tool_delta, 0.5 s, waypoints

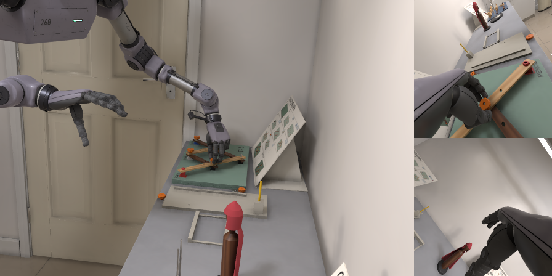R -235 344 1087, 66 71 -26, 75 -64 14, 96, tips 15 -12 123, 26 105 124, 5 106 125, -16 106 122, -40 102 103. L 62 627 1663, -2 100 2, -41 -3 91, 26, tips 15 -26 124, 22 -67 125, 5 -67 125, -12 -42 57, -28 -39 52. Base. Camera 690, 2 31 95, 100 -6 0

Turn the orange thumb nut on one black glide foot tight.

R500500500500500500500i500500500m500500500r500500500 L502497499502501407499t500500500i500500500m500501499r500500500l500500500 B500500500
